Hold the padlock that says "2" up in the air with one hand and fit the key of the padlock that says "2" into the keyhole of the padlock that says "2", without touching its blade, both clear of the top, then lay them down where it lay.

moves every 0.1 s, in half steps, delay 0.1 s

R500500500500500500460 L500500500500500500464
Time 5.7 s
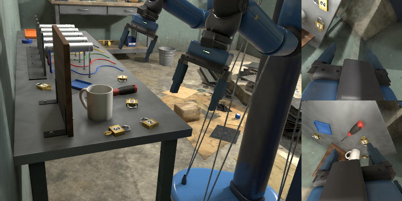C524 R492561506467590472594529482094e575532563 L533562406474595485580513441094e609532459

R495498496504492502460 L500500500505482504500
R483494490508480504460 L500500500513452508500
R477492484512472506500 L500498500520426511500
R474492484513468508460 L500500500525410512500
R473492482513468508460 L500500500527402515500
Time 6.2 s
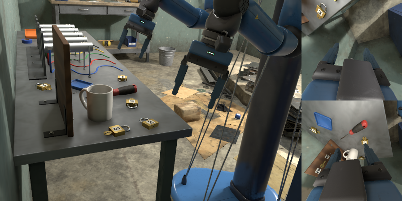C524 R488560504468591473594533500066e571532561 L533562406474595485595523481071e609532459

R474492484513470505500 L500500500527398515500
R476490483515468507500 L500498500527398515500
R476490483513468508500 L500498500527398515500
R474492484513468508500 L500500500529398517500
R474492484513468508500 L500500500529398517500
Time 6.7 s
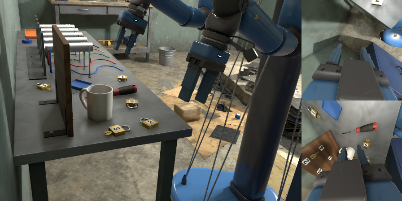C524 R481558499469592475587538532033e563531555 L532562406474595485562528573058e608532459

R474490484512468506500 L501500502527398515500
R474490484512470506500 L501500502529398514500
R474492484513470508500 L500500500529398514500
R476492483513468508500 L499498498527398515500
R474490484513468508500 L500498500527398515500
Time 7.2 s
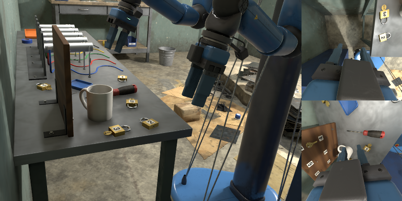C524 R474556494470593477570538561033e555528550 L533562406474596486470506595058e608532459

R474492484513468508500 L501500502529398517500
R474492484513468508500 L500500500529398517500
R474490484512468506500 L500500500527398515500
R476490483513470505500 L494506512524416510500
R476492483515470507500 L482518530521448502500
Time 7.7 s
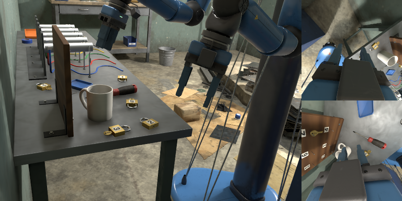C524 R466554489470593480545533583033e547525544 L532562406474596486406479528058e608532459

R474492484513468508500 L473526543519466496500
R474492484512468506500 L470530548519468496500
R474492484512468506500 L469530550519468496500
R474490484513468508500 L469528550519468496500
R475490485513470508500 L469528550519468496500
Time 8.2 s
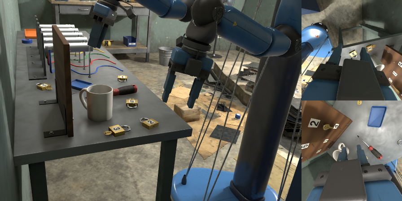C524 R459552485470594482515523596033e540521539 L524570418480598496403480490058e605532458

R475490485513470505500 L469530550519468496500
R474490484513468505500 L468530549519468496500
R474492484512468506500 L470528548521468495500
R474492484513468508500 L469528550521468495500
R474490484513468508500 L469528550518468495500
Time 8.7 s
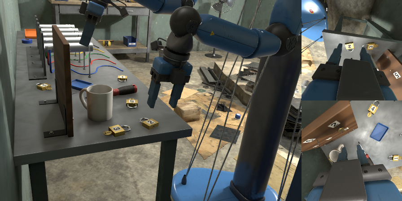C524 R452549480469594484484511598033e534516534 L516578432484598509410489457058e599531457

R476492483512470506500 L471526546518472495500
R477492484512472506500 L473522543517474496500
R483492490508480504500 L483516529511482498500
L494506512504492499500
hold
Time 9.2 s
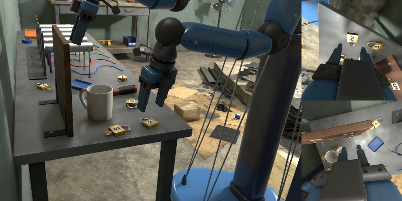C524 R446547476468594486460500592033e529511530 L509584442486597518422500437058e594530456

hold
hold
hold
R488510494 L498524501
R476518490 L498548504
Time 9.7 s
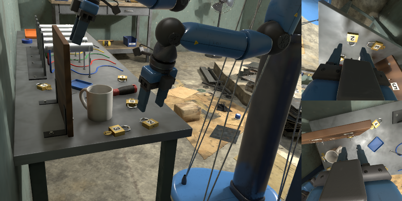C524 R446548476467593486460500592033e529511530 L509585442485597518423500437058e594530456

R473520489 L499554506500502500500
R477518491 L498546504
R484514494 L499534503
R489506495 L501524502
R496502498 L501512502
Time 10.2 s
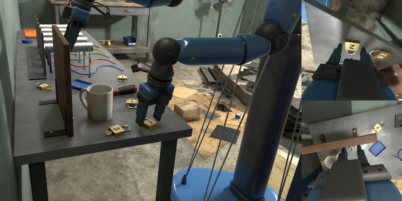C524 R440553474468594486461500592033e524507528 L509597443486597519422500437058e593530456

hold
R500500500
hold
R500500500501500502467 L500500500501500502460
L500500500501500502460
R501498502 L502500499500500500460
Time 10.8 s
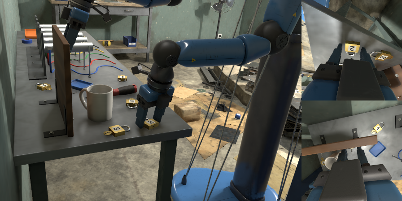C524 R440553473467593486461500592033e524506527 L508598444485597519422500437058e593530456

hold
L501498502500500500460
L501498502500500500490
R500500500 L500500500500500500490
L500500500500500500490
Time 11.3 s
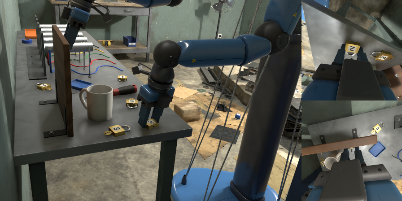C524 R440553474467593486461499592021e524506527 L509598444485597519422500437039e593530456

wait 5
R504498502
R508496504
R509496503
R509496503
R507496503
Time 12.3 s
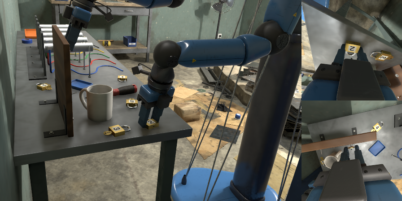C524 R441552474467593486461499592021e525508528 L509598444485597519422500437039e593530456

R505498504
R504500502
hold
hold
R511500505 L500484500
R522498507 L500468500498502501500
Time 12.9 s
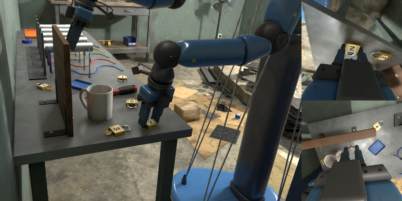C524 R442552475467593486461499592021e526509529 L509598444485597519422500437039e593530456

R529498504502498496500 L502464499492510503500
R536498499506498491500 L507468500488520503500
R543502488509496489500 L510476500485526506500
R547504477511494488500 L514482500480530506500
R552504469511494488500 L518486498480530506500
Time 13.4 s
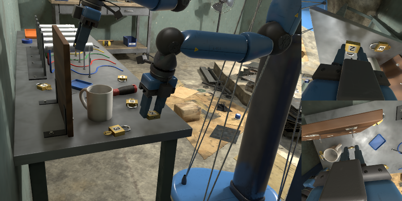C524 R451552475472595489459498591021e530511528 L510591444484598513414493449039e596530458

R555504467511496488500 L517486500480530506500
R557502466509496489500 L520486501480532506500
R558502465508494487500 L521486502479532505500
R561504465510494486500 L521486502479532505500
R560504464511494488500 L520486501481532504500
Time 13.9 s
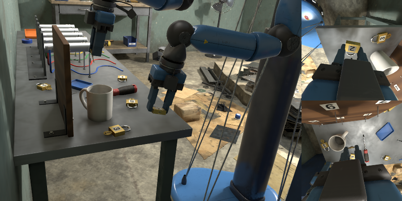C524 R466553466483599498454494588021e532509522 L515587444480598499404480479039e605532461

R562504463511494488500 L520486501482530505500
R562502463508496487500 L518484502480530506500
R562504463508496487500 L518484502479532505500
R563502464508494487500 L518484502481532504500
R564502463508494487500 L518484502481530504500
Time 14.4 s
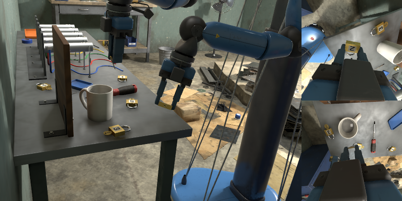C524 R483555455495600507449492585021e535505513 L520583444473595487404475513039e615532463

R564502463508494487500 L518484502479530505500
R564502463509494489500 L518482502480532502500
R566504465509496489500 L517482500480532502500
R564502466508496487500 L514482500481530504500
R564502466508494487500 L514484503479530505500
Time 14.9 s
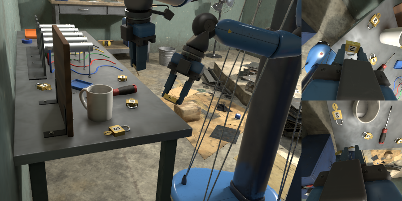C524 R501556445506599516443490582021e539499504 L525578444465591478414478546039e625531463

R563502469508494487500 L514484503478530503500
R560502474506494488500 L513484501478530503500
R550504478506494491500 L507484500480530502500
R542506483506496491500 L506486498481526501500
R528508495504498492500 L502490499486516500500
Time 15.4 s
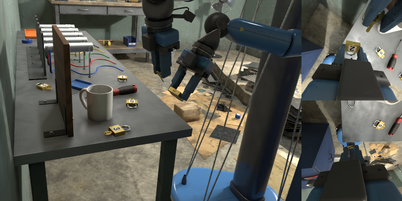C524 R517557437515596524437491577021e543490495 L528574444455585472432488572039e634529463

R516512506 L499494498493508500500
R507510507 L497496499498504501500
hold
hold
hold
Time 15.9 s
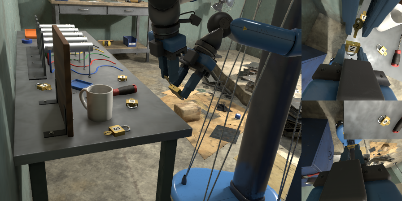C524 R521559437518595526436491577021e544489494 L528573444452583470439493579039e636529463

R506504505502502499500
R511510512503502498500
R507508510502502499500
hold
R501498502
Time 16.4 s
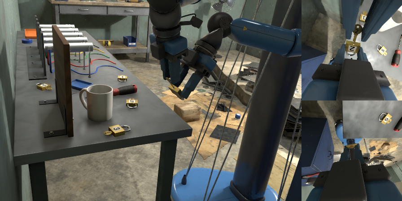C524 R523560439519594527437491577021e544491495 L528573444452583470438493578039e636529463

hold
hold
R504504502
R505508504
R506510505
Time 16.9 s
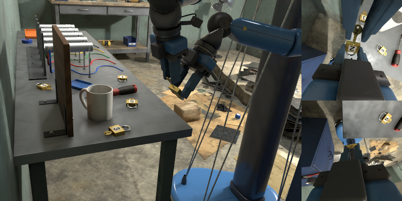C524 R523561439519594527438491578021e545492495 L528573444452583470438493578039e636529463

R506508505
hold
hold
hold
R505506504
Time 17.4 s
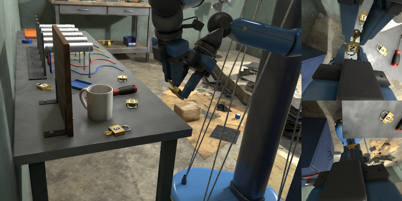C524 R524562440519594527438491578021e545494496 L528573444452583470438493578039e636529463

R508512509
R512516511
R512516511
R510514510
R508512509
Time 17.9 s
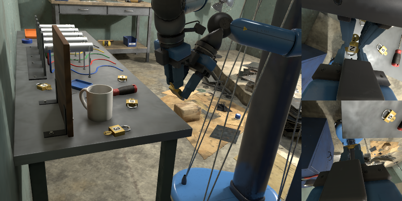C524 R526565442519595526438491578021e547497498 L529573444453583471438493578039e636529463

hold
hold
hold
R502502503502500499510
R500498500
R500498500
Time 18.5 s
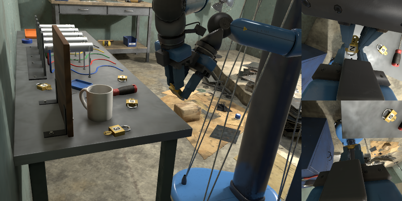C524 R526566442519595526438491578023e547498499 L529573444453583471438493578039e636529463

hold
hold
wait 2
R494478495 L501502502
R488458489 L502506503500498500500
R483458490497500502500 L501510502507488500500
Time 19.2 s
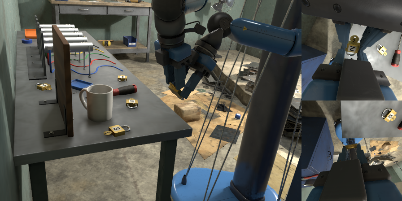C524 R526564441520594527438491578031e547497498 L528573444452583470438493578039e636529463

R482470495492498503500 L500512500517478500500
R476476500489498505500 L497516499521474502500
R468476503487498506500 L494518502521472502500
R465476505487498506500 L491518501522470500500
R463478506490498507500 L490518500522470500500
